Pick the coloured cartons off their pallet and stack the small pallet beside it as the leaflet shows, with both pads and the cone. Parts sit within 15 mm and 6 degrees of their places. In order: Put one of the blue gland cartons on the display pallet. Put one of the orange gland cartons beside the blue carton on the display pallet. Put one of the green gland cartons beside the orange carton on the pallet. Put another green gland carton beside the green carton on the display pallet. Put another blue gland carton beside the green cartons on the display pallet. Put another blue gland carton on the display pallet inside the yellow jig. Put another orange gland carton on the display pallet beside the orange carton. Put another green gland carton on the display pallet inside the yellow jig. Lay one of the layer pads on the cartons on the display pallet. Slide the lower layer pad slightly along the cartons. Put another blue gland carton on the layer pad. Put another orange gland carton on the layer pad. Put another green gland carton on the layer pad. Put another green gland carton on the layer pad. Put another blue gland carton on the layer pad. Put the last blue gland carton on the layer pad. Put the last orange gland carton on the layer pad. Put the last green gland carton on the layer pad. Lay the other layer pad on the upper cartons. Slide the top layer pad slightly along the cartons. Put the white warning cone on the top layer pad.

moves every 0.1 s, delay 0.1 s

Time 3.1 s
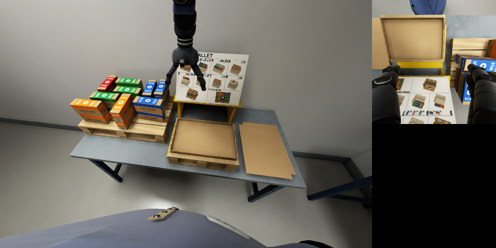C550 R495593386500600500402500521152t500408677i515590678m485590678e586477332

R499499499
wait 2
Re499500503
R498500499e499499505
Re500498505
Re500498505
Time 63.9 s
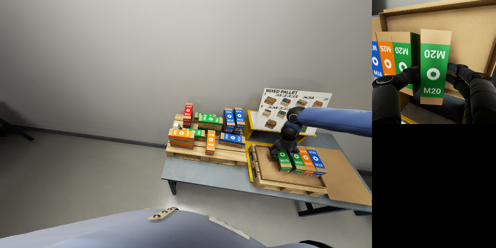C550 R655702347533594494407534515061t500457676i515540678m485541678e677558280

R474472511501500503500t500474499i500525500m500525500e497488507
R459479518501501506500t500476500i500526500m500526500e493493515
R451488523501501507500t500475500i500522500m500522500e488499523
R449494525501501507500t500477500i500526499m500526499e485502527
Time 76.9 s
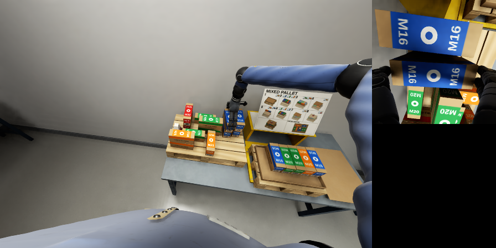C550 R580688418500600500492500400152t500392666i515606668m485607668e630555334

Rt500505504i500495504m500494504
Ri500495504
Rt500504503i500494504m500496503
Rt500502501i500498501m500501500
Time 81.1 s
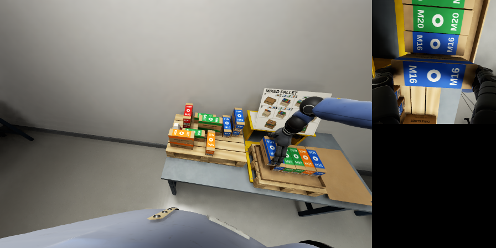C550 R633691351500600500485500401152t500401672i515599673m485598673e681551270

R499530498
R500523498
R502516501
R502512501e498506504
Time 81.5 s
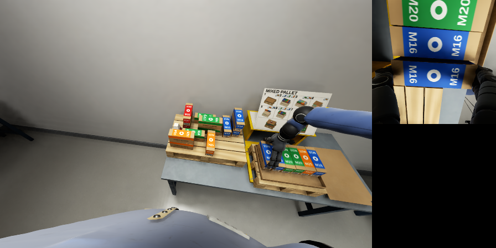C550 R633704350500600500485500401152t500401672i515598673m485598673e680559273

R501506501e499504502
R500501500e500502500
Re500501500
hold
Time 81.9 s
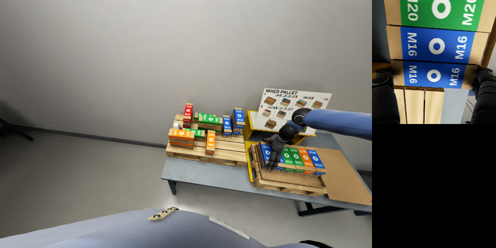C550 R634706351500600500485500401152t500401672i515599673m485598673e680559274

hold
Rt500510504i500490504m500491504
Rt500503502i500497502m500497502
R499499498t500499500i500501500m500501500
R498496499t500498499i500502499m500502499
R494486500500501500500t500498498i500502498m500502498
R486476501500503500500t500497497i500503497m500503497
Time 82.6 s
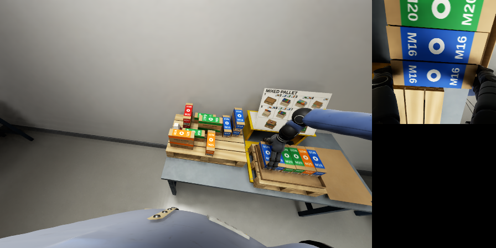C550 R633704351500600500484500401152t500398670i515601672m485601671e680558274

R470475504500509500500i500504496
R455481507500514500500t500497498i500504497m500503498e490499522
R446486510500516500500t500497498m500503498e486500530
R445488510500516500500e483502533
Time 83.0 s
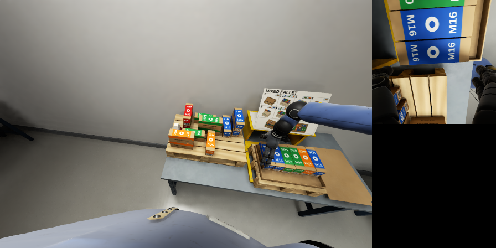C550 R620697354500600501470501405152t500395668i515605668m485604669e678557278

R445488510500516500500m500502499e482503533
R446488509500516501500i500501500e479504534
R445488508500516501500m500501500e478503534
R445488509500516500500e477502535
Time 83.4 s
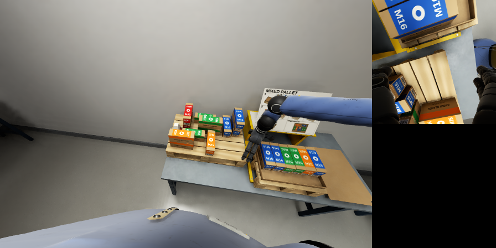C550 R595692358500600501445501416152t500393666i515607668m485606668e668558296

R446488509500516500500e473505536
R445488509499516501500e472504535
R446487510500516501500
R445489509500516500500
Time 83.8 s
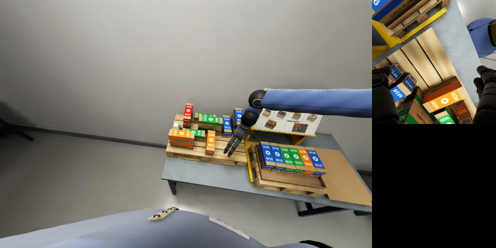C550 R575688362500600500429500430152t500393666i515607668m485607668e659558308

R446488509500516500500
R445488509500516500500e466501533
R446488508500516500500e461489535
R445487509500516500500
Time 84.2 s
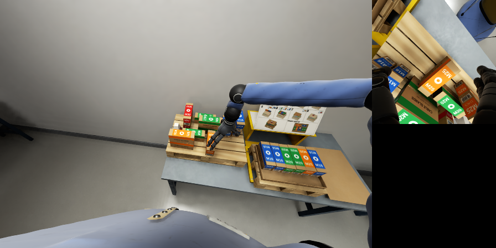C550 R553683366500600501414501449152t500393666i515607668m485606668e645559322

R446487509500516501500e460489530
R446489508500516501500e459494528
R446487509500516500500e455488529
R446489508500516500500e453484527
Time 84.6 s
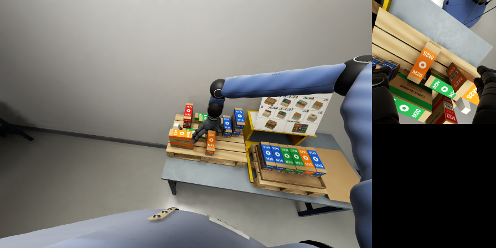C550 R528678371500600500403500474152t500393666i515607668m485606668e622553340

R445487510500516501500e454489525
R446488509500516501500
R446488509500516500500e454493519
R447488508500516500500e450482518
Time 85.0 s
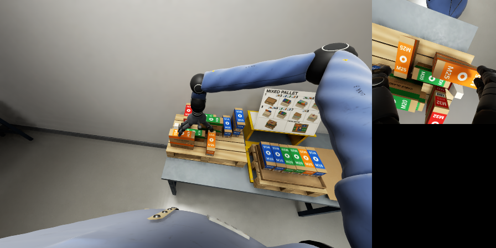C550 R509674375500600500400500495152t500393666i515607668m485606668e607550347

R450488508500515500500e453486515
R457489507500512501500e462489510
R474495503501507501500e477493506
hold
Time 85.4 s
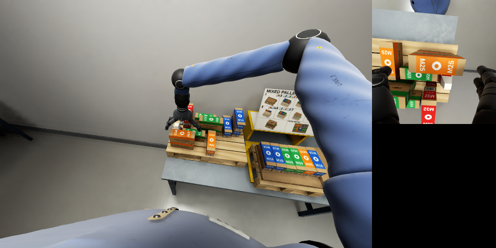C550 R490669378500600500401500515152t500393666i515607668m485606668e587542354

hold
hold
R499498499500500500500
hold
